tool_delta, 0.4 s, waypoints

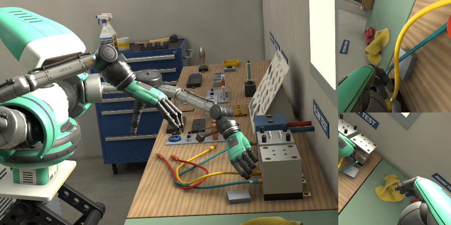R -76 394 1209, 0 100 0, 99 0 -11, 96, tips 15 -12 123, 21 106 124, 4 106 125, -13 107 122, -28 104 102. L 185 645 1421, 50 86 -10, 19 0 98, 8, tips 18 -30 106, 18 -64 108, 7 -44 74, -10 -40 66, -21 -39 59. Base. Camera 1537, -3 28 96, 99 10 0

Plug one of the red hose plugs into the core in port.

L497509448493500490499t500500500i500500500m500500500r500500499l500500500 B500500500
